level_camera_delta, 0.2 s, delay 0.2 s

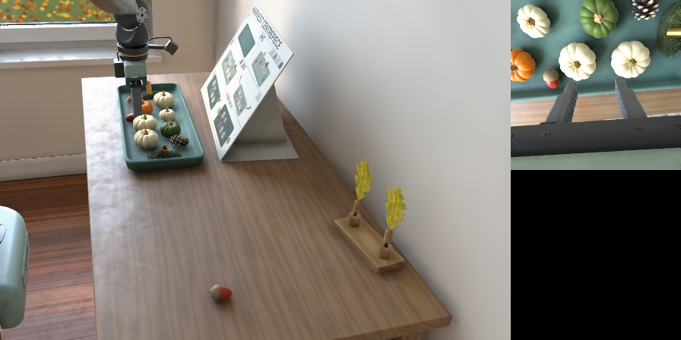R -250 545 1160, 0 100 0, 25 0 -97, 48. Camera 635, 3 52 85, 100 -6 0

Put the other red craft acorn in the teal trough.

R541499407500503501500
